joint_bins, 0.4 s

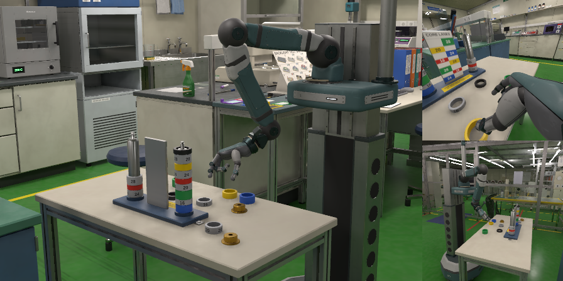R joints 25 72 136 -84 58, 428 -134 63, 66 26 -71, 37 -93 1, 44, tips 15 6 125, 15 87 126, 6 43 74. Torso joints 737. Base. Camera 1730 1159 593, -68 -70 -22, -72 70 -1

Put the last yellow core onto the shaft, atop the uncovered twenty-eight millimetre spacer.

124 142 136 107 129 116 128 128 128 128 128 128 128 128 128 128 128 128 128
